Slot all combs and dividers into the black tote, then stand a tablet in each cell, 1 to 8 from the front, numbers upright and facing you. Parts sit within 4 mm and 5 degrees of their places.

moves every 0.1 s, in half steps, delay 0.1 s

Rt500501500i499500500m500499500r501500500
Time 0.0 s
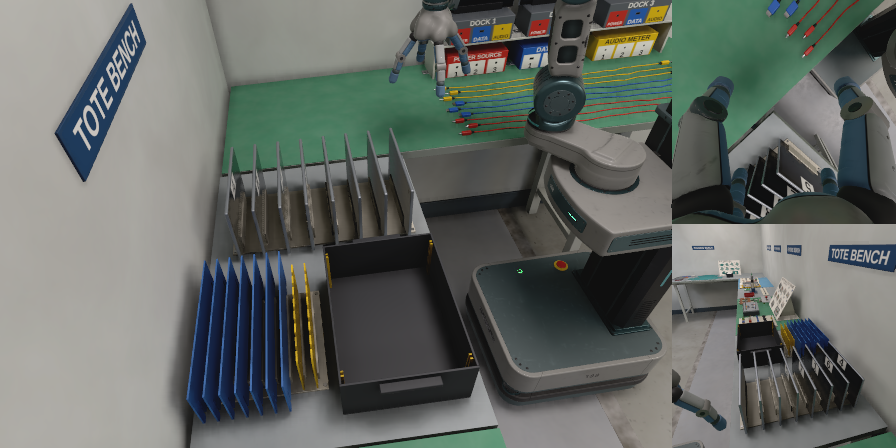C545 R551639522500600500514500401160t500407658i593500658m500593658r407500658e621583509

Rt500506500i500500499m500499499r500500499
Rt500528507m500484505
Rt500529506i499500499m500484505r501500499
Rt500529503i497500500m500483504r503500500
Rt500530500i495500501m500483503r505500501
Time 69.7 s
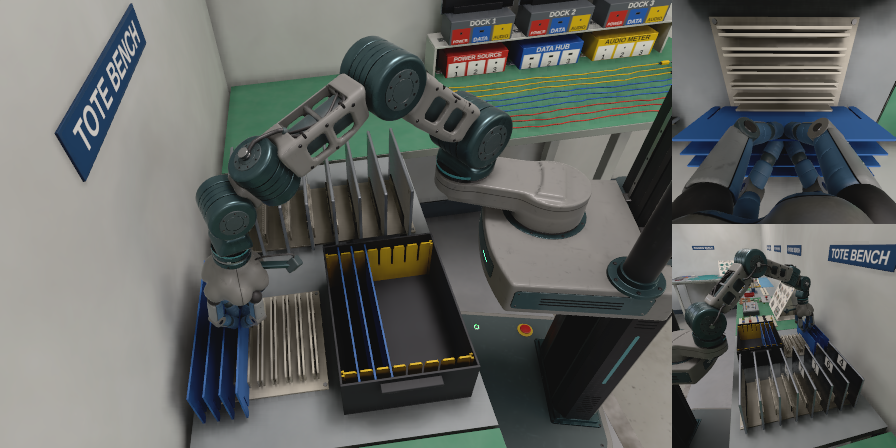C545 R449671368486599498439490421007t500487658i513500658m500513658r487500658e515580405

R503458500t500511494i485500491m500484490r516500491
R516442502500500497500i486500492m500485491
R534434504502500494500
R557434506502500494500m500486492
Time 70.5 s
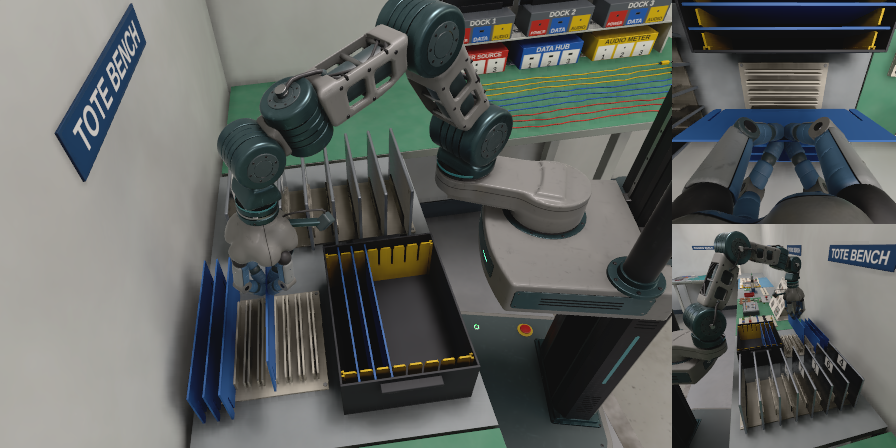C545 R469647370491600499439493421005t500488657i512500657m500512657r488500657e531566413

R595462508
R599480509501500496500
R601496510
R603506510501500496500
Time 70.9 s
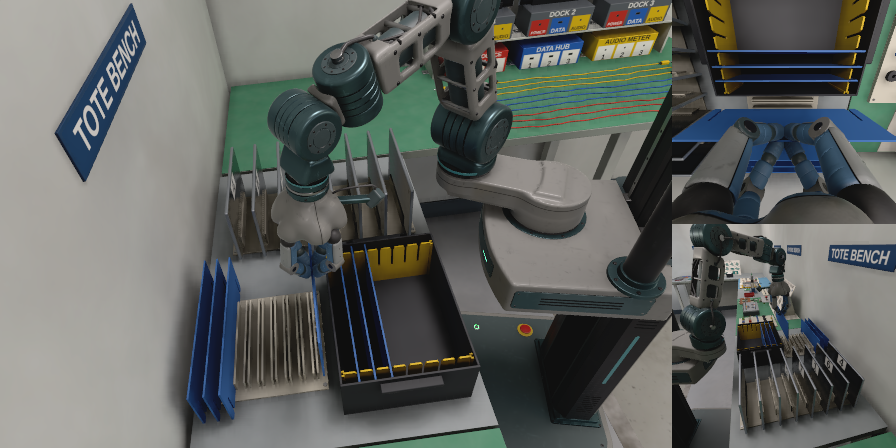C545 R490642372493600499439495421005t500488657i512500657m500512657r488500657e544560422

R603508510501500496500
R602508508501500496500
R596506507501500496500
R574504506
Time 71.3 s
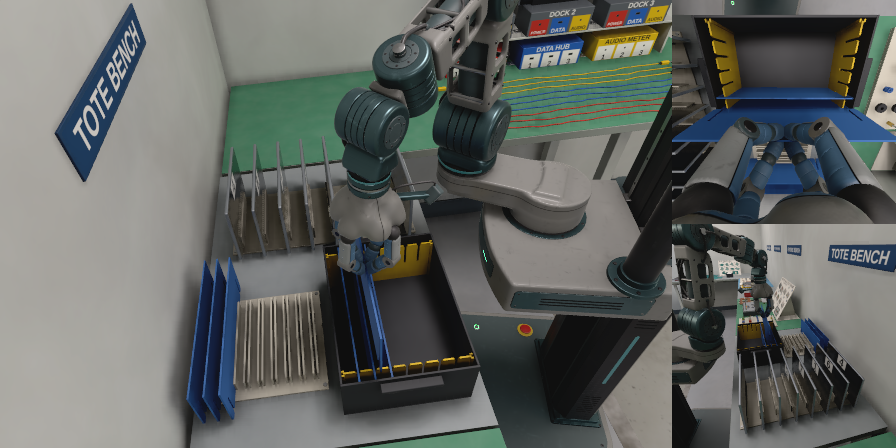C545 R511643374495600499439496421005t500488657i512500657m500512657r488500657e554557431

R549504503
R524504500
hold
R502500501
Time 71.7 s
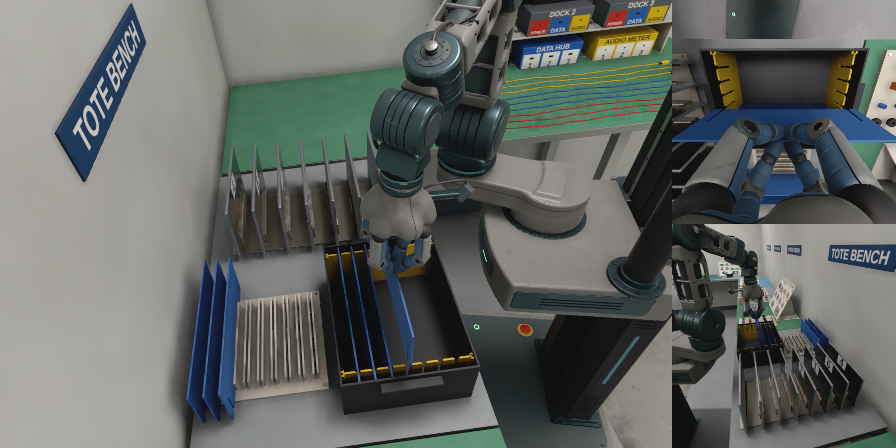C545 R518644374495600499439496421005t500488657i512500657m500512657r488500657e556557433

R500498500501500498500
hold
R500500500
hold
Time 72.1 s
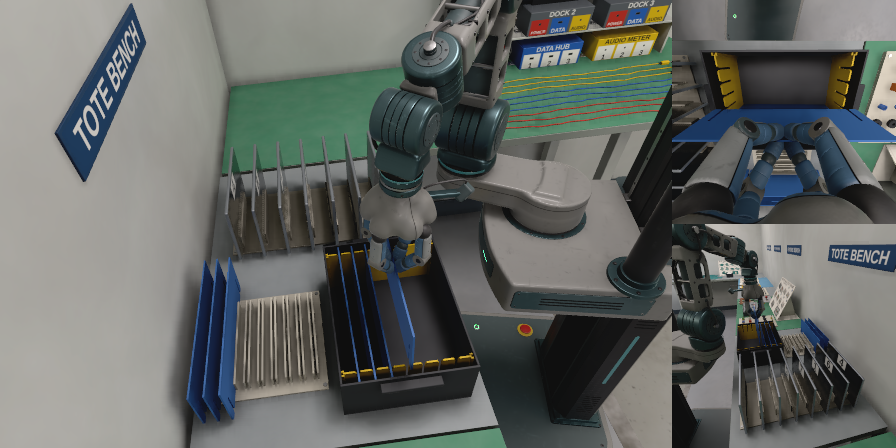C545 R518644374496600500439497421005t500488657i512500657m500512657r488500657e556557433

R499504502499500502500
R500510500499500504500
R502520501
R502528501
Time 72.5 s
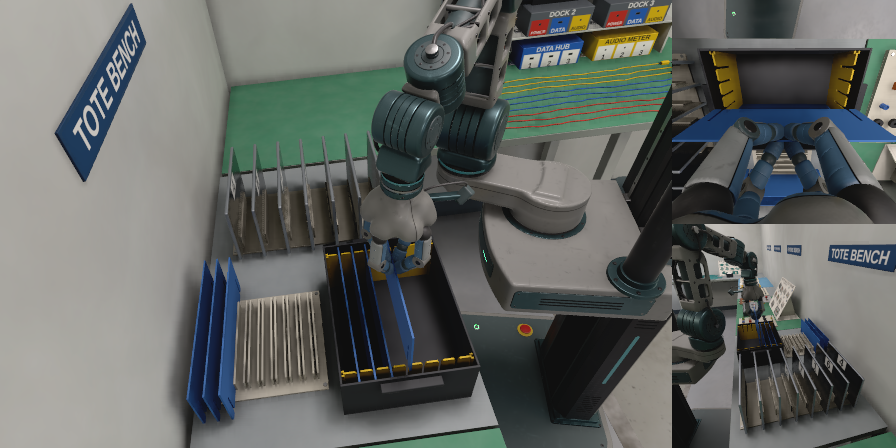C545 R518646374494600499439496421005t500488657i512500657m500512657r488500657e556557433

R500540500
R500548500
R500564500
R500574500
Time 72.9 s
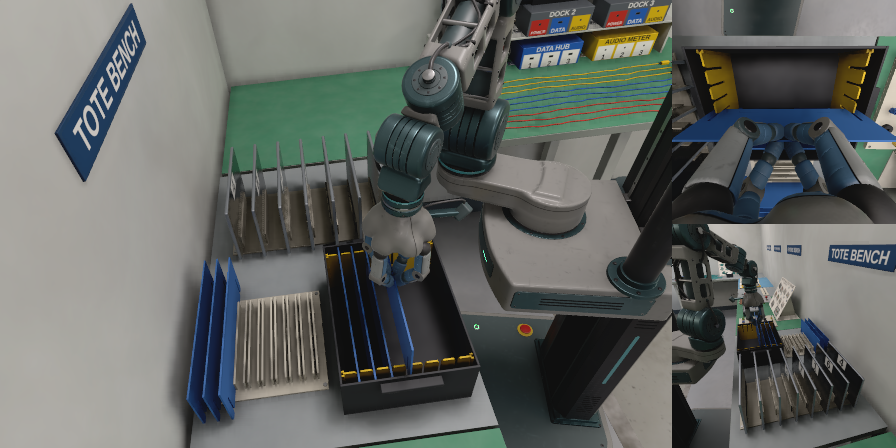C545 R518657374494600500439496421005t500488657i512500657m500512657r488500657e554557429

R500572500
R500562500
R502544501e487512484
R500526500
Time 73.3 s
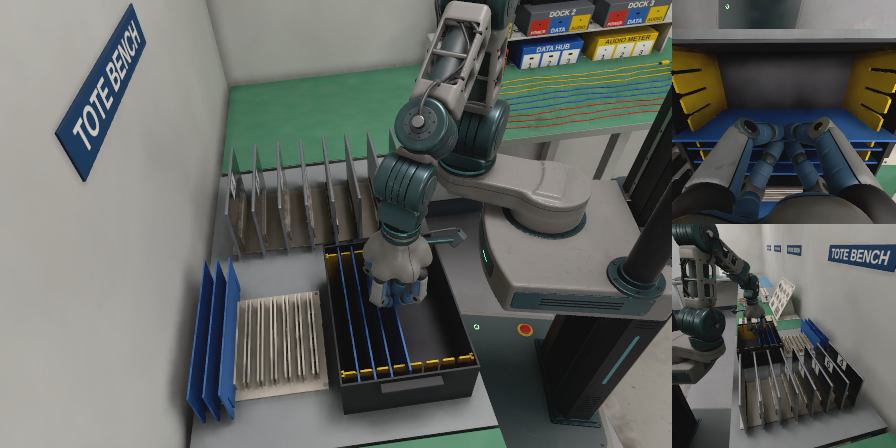C545 R518670374494600500439496421005t500488657i512500657m500512657r488500657e550559422

R500510503
hold
hold
hold
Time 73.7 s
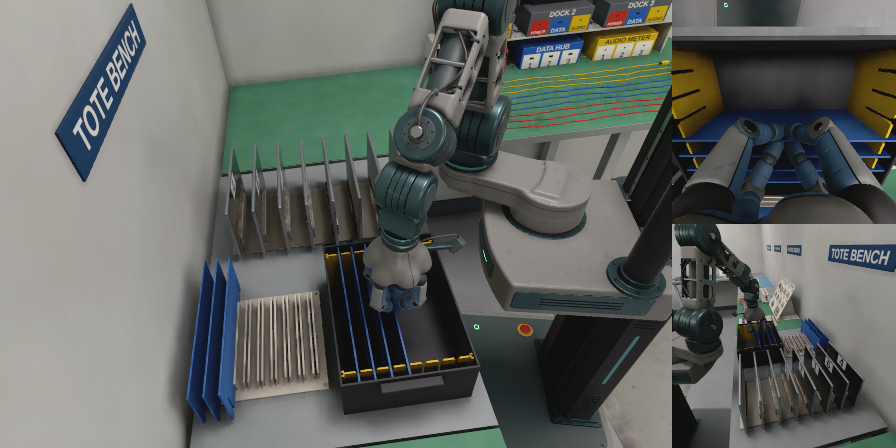C545 R518672374494600499439496421005t500488657i512500657m500512657r488500657e550560422

R500500500t500507497i490499495m499489494r511499494
R498502499t500502499i496500498m500496498r504500498
R500502500t500499500i501500500m500501500r499500500
Rt500497500i503500500m500503500r497500500
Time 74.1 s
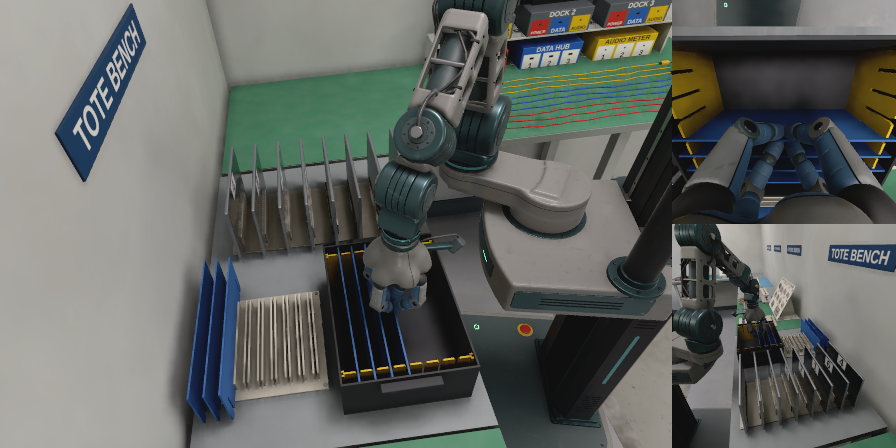C545 R518672374494600499439496421007t500487657i513500657m500513657r487500657e550560422

Rt500495500i505500500m500505500r495500500
R500496500t500494500i506500500m500506500r494500500
R498474499t500494500i506500500m500506500r494500500
R493452500t500497500i503500500m500503500r497500500
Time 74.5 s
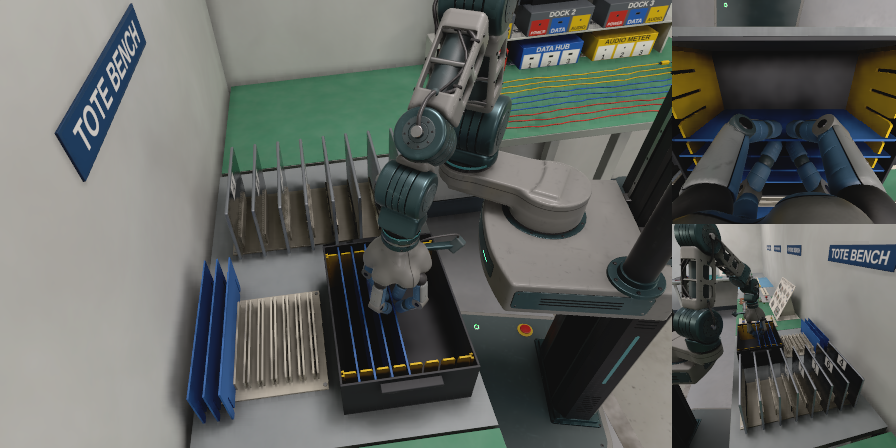C545 R518670374494600499439496421019t500481657i519500657m500519657r481500657e550559423

R471454499i501500500m500501500r499500500
R445468495500500503500t500501500
R416484490
R399492490500500503500
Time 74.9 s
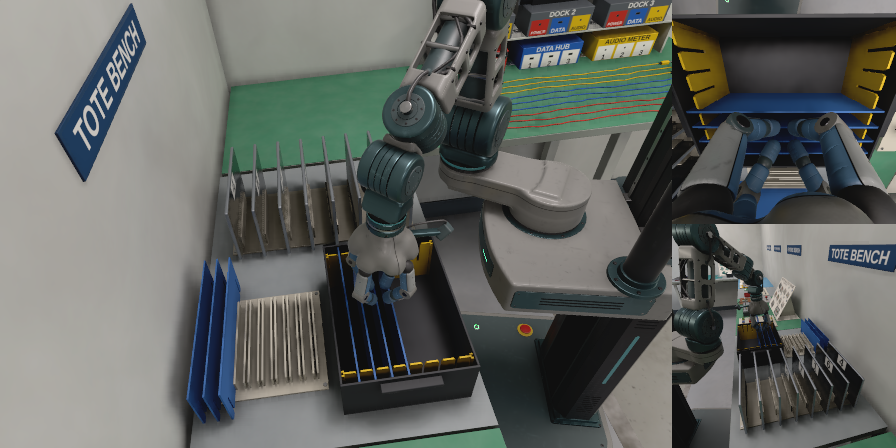C545 R507662373493600499439495421020t500480657i520500657m500520657r480500657e548560423

R389496490499500504500
R388496489
R388494489499500504500
R388494489499500504500
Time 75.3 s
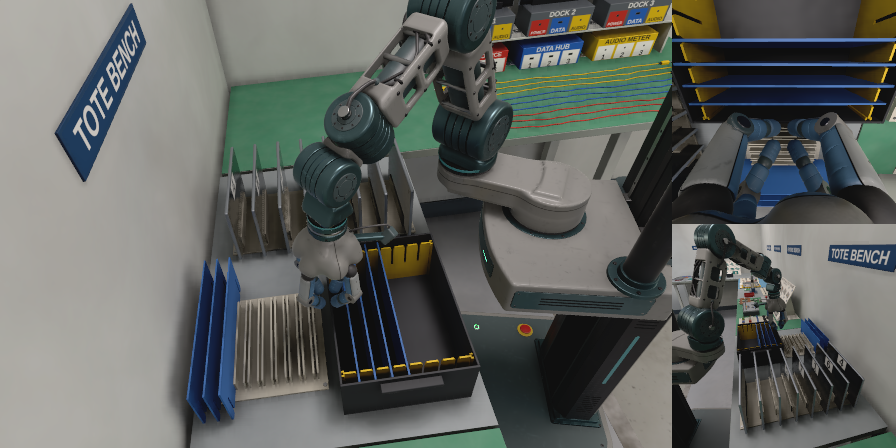C545 R483661371491600499439494421020t500481657i520500657m500520657r480500657e536564415

R388496489498500506500
R388496489
R388494489498502506500
R390496489
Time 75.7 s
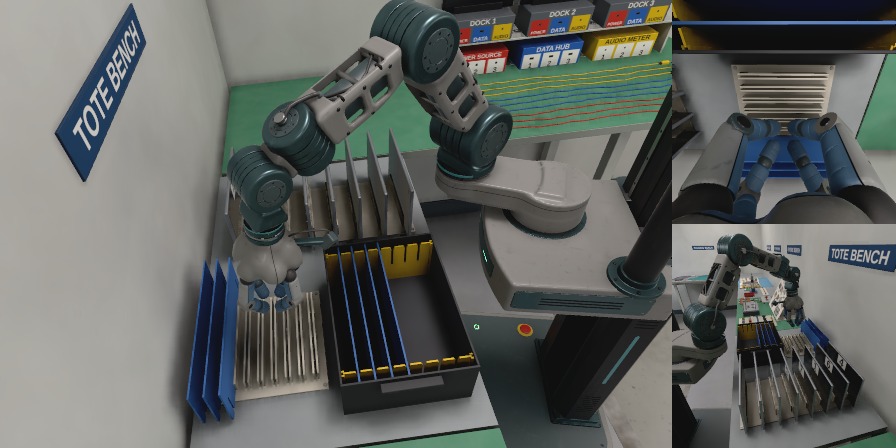C545 R460660369489599498439492421020t500481657i520500657m500520657r480500657e523572408

R407506490499500504500
R428518491499500504500
R457530494499500504500
R482538497
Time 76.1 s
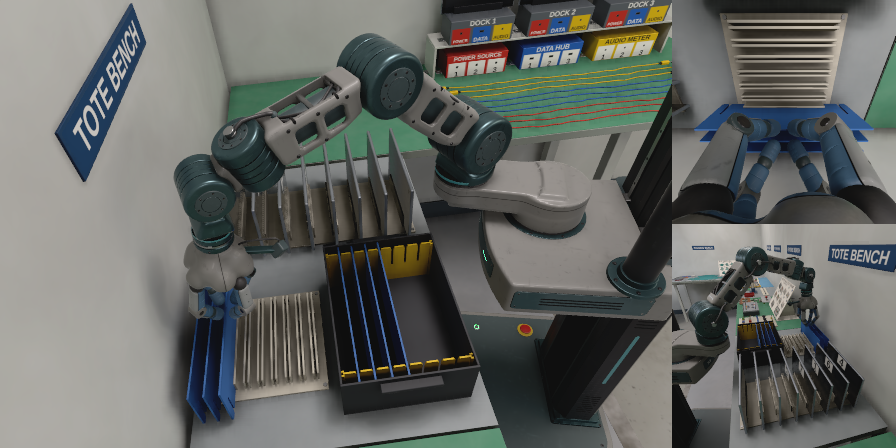C545 R444663367487599498439491421020t500481657i520500657m500520657r480500657e513580403

R496542499
R500538500e493516500
R500524500e498512503
hold
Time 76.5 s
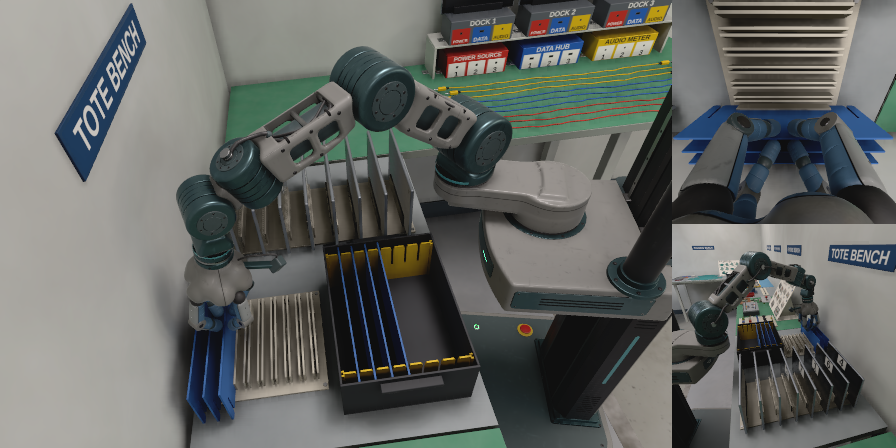C545 R443671367487599498439490421020t500481657i520500657m500520657r480500657e511583402

hold
R501500498t500505500i496500500m500495500r505500500
R500502500
Rt500505500i496500500m500495500
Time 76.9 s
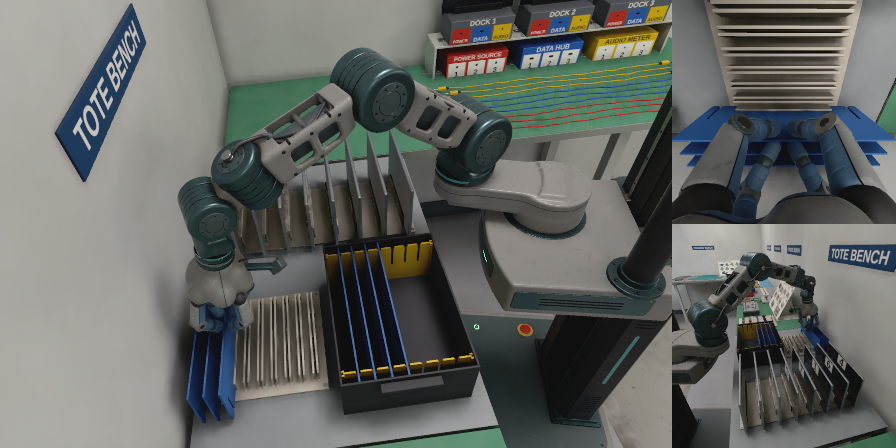C545 R443671367486599498439490421014t500484657i517500657m500517657r483500657e511583402

Rt500505500i495500500m500495500r505500500
Rt500505500m500495500r505500500
Rt500499500i495500500m500499500r501500500
Rt500502499i499500500m500498499r502500499
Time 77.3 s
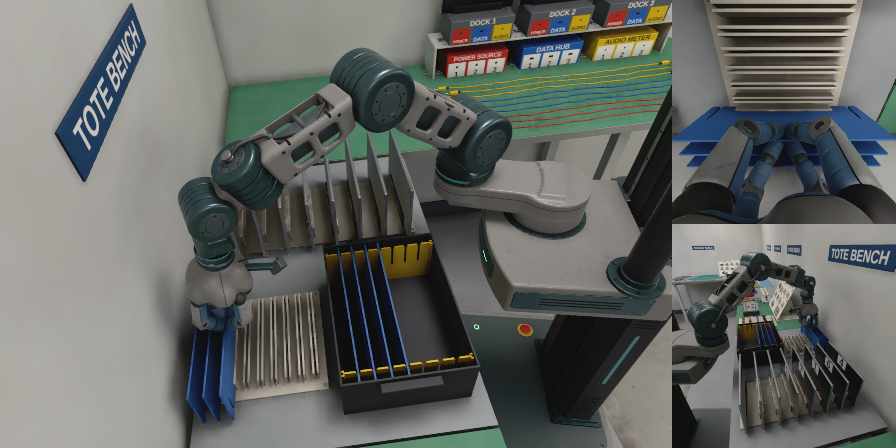C545 R443671367486599498439490421009t500486658i514500658m500514658r485500658e511583402

R501498498t500506497i494500497m500492496r508500496
R500480500t500510495i489500493m500486493r514500493
R503458500t500511494i485500491m500483491r517500491
R518440503501500498500i486500492r515500491
R539432503502500494500i487500493
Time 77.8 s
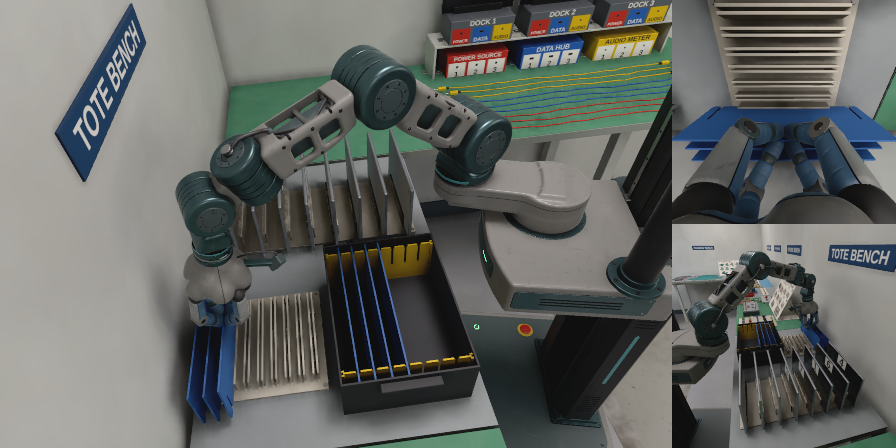C545 R444665367486599498439490421005t500488657i512500657m500512657r488500657e513580403

R561432507500500493500m500485492
R576434507501500496500r514500492
R584436510501500496500
R587438508502498494500
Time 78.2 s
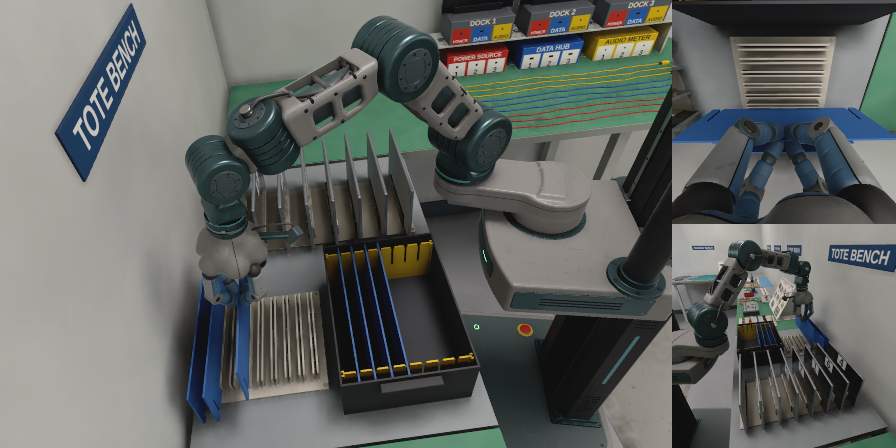C545 R457651368490599498439492421005t500489657i512500657m500512657r488500657e525570409

R591450510502498494500
R598464511502500494500
R603482510
R606496509
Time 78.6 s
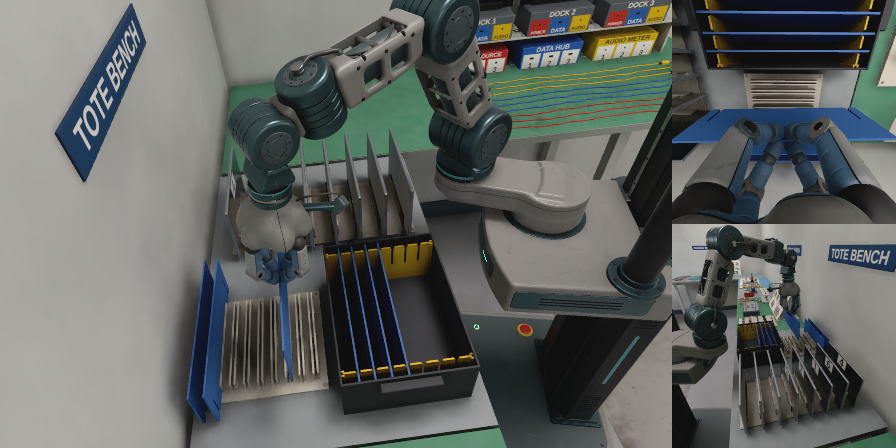C545 R477642370492600499439495421005t500489657i512500657m500512657r488500657e538562417

R606504509501500496500
R605506511
R606506509
R606506509
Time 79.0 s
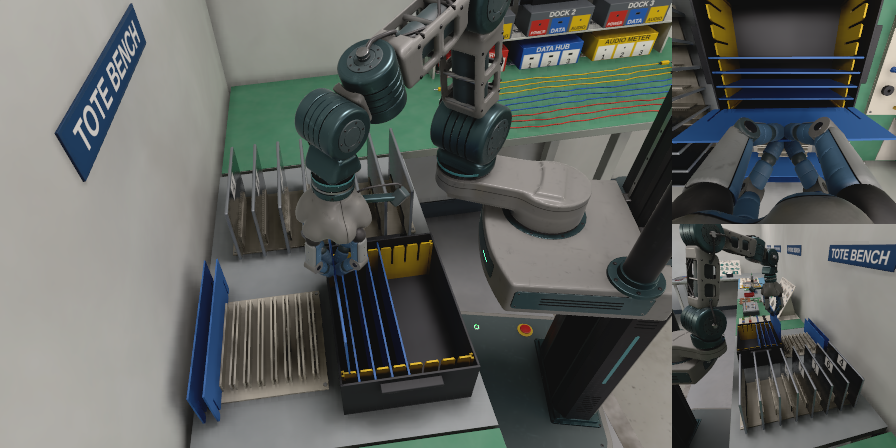C545 R499643373494600499439496421005t500489657i512500657m500512657r488500657e551558426

R603506510501500496500
R596506509
R576504507
R551502504
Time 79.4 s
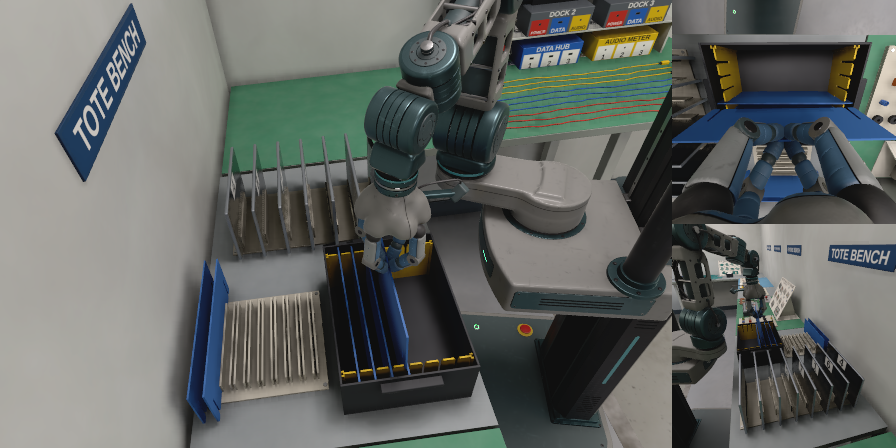C545 R520644375495600500439496421005t500489657i512500657m500512657r488500657e558557435

R523502502
hold
R500500500
R500500500500500497500
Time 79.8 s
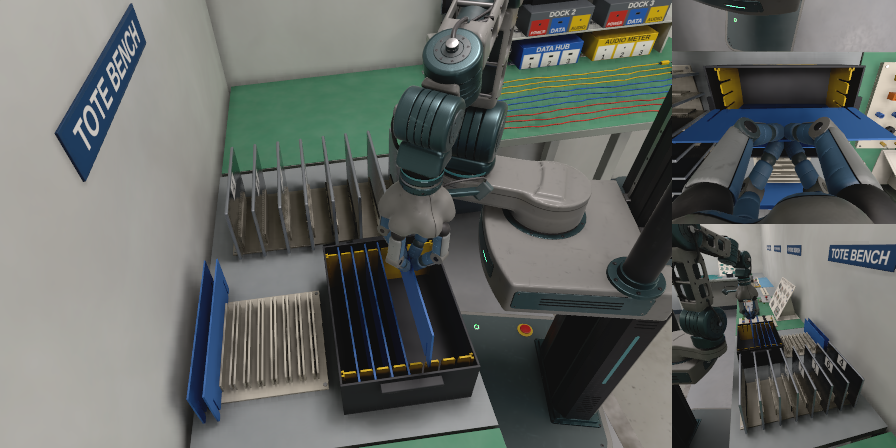C545 R525644375495600500439497421005t500489657i512500657m500512657r488500657e558557436

hold
hold
R502502501499500504500
R502506501497502508500
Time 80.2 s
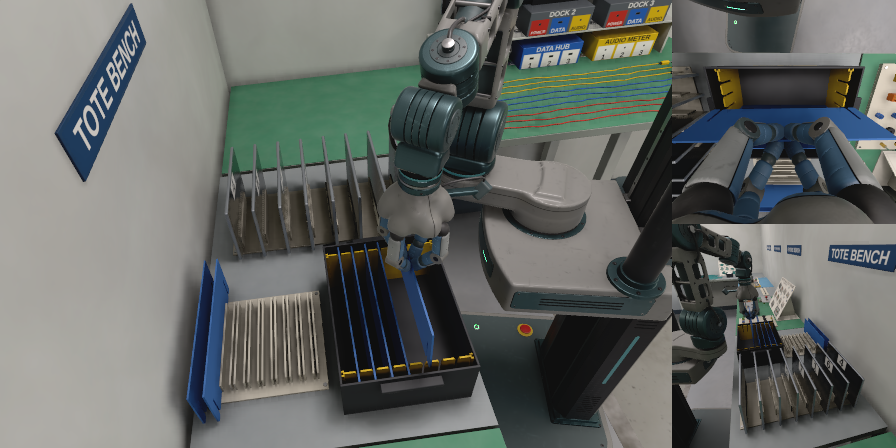C545 R525644375496600499439497421005t500489657i512500657m500512657r488500657e559557437

R503516500
R500528500
R500540500
R500550500
